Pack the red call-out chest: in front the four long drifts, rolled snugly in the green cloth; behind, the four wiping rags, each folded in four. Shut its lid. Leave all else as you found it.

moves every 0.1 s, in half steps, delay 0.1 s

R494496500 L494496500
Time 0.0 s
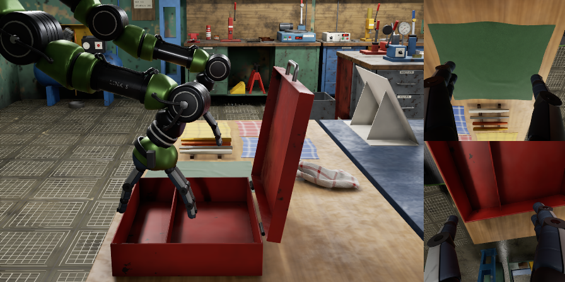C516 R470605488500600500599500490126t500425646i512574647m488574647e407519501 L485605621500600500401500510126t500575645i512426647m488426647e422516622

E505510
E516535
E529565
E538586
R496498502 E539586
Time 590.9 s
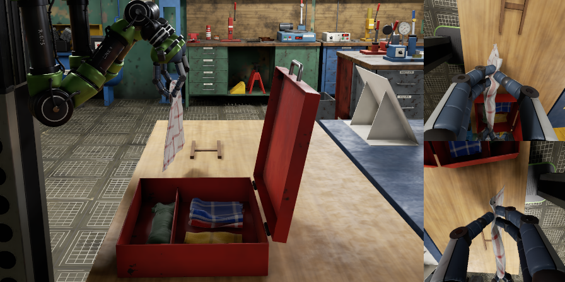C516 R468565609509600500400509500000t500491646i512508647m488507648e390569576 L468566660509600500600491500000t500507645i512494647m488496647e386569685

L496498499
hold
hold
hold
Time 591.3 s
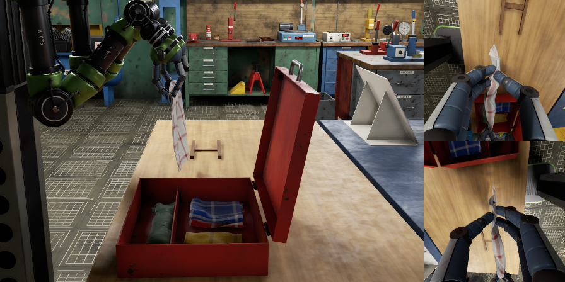C516 R467565609509600500400509500000t500491646i512508647m488507648e390569576 L468565660509600500600491500000t500507645i512494647m488496647e386569685

hold
hold
hold
hold
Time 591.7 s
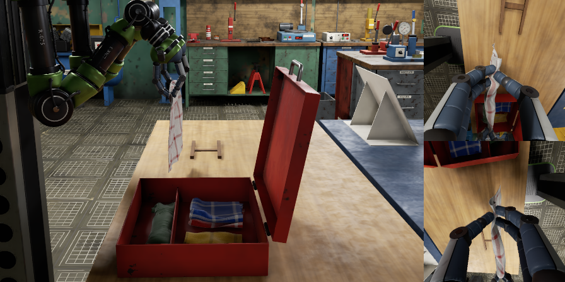C516 R468565609509600500400509500000t500491646i512508647m488507648e390569576 L468565660509600500600491500000t500507645i512494647m488496647e386569685

hold
hold
hold
hold
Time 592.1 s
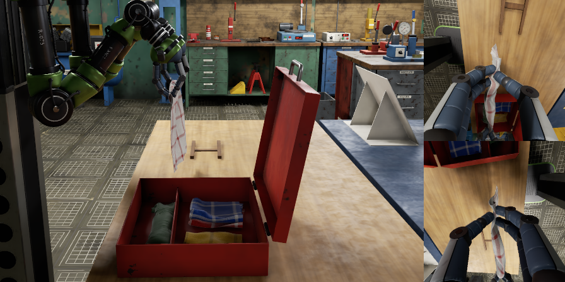C516 R468565609509600500400509500000t500491646i512508647m488507648e390569576 L468565660509600500600491500000t500507645i512494647m488496647e386569685

hold
hold
hold
hold
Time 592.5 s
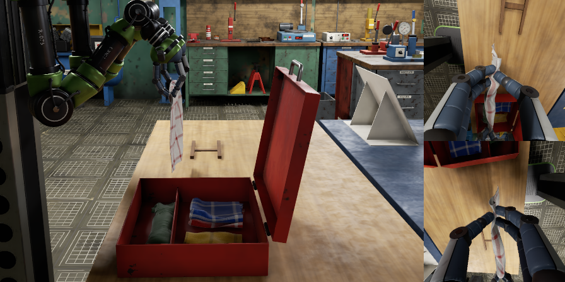C516 R468565609509600500400509500000t500491646i512508647m488507648e390569576 L468565660509600500600491500000t500507645i512494647m488496647e386569685

hold
hold
hold
hold
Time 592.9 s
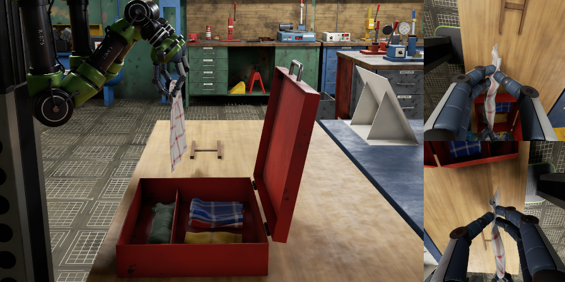C516 R468565609509600500400509500000t500491646i512508647m488507648e390569576 L468565660509600500600491500000t500507645i512494647m488496647e386569685

hold
hold
hold
hold
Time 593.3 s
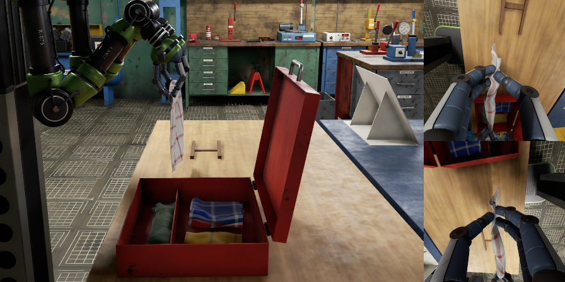C516 R468565609509600500400509500000t500491646i512508647m488507648e390569576 L468565660509600500600491500000t500507645i512494647m488496647e386569685

hold
hold
hold
hold
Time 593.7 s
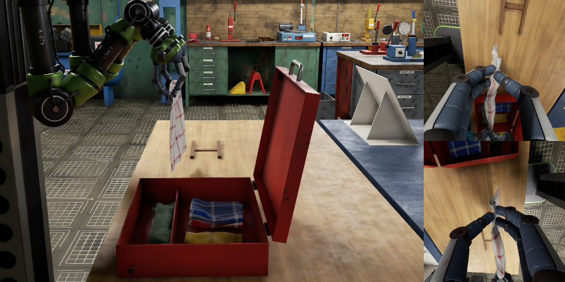C516 R468565609509600500400509500000t500491646i512508647m488507648e390569576 L468565660509600500600491500000t500507645i512494647m488496647e386569685

hold
hold
hold
hold
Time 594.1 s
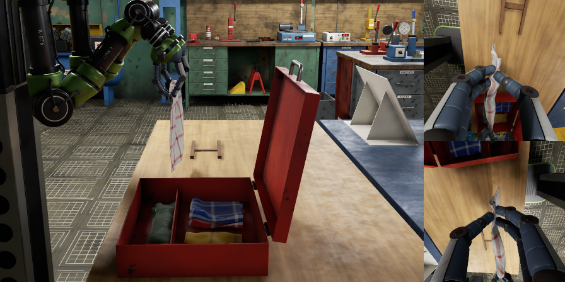C516 R468565609509600500400509500000t500491646i512508647m488507648e390569576 L468565660509600500600491500000t500507645i512494647m488496647e386569685

hold
hold
hold
hold
